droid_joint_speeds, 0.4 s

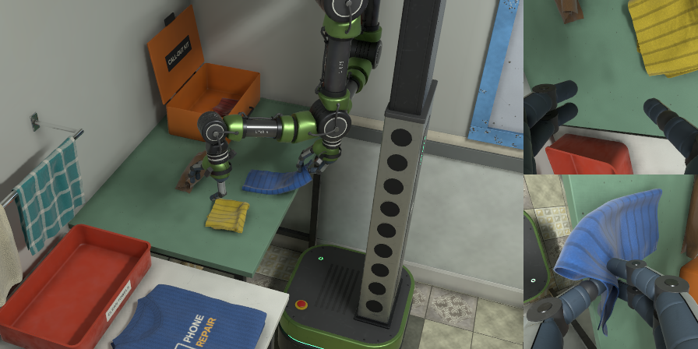R joints -88 -6 93 1 -86 88, 179 115 87, 62 0 -78, 78 0 62, 0, tips 0 -7 146, 12 5 147, -12 5 147. L joints 35 -6 106 -10 -107 -57, 403 401 157, 44 -16 -88, -83 30 -47, 62, tips 0 40 146, 12 -39 147, -12 -39 147. Torso joints 799. Base. Camera -290 1824 1401, 27 -75 -60, -94 -34 1

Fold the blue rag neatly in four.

[-0.02, -0.14, 0.36, 0.03, -0.22, 0.02, 1.00, 0.000, 0.000, 0.000, 0.000, 0.000, 0.000, 0.000, 0.000, 0.000, 0.00, 0.00, 0.00, 0.00, 0.00, 0.00, 0.51, 0.000, 0.000, 0.000, 0.000, 0.000, 0.000, 0.000, 0.000, 0.000, 0.000, 0.000, 0.000, 0.000]
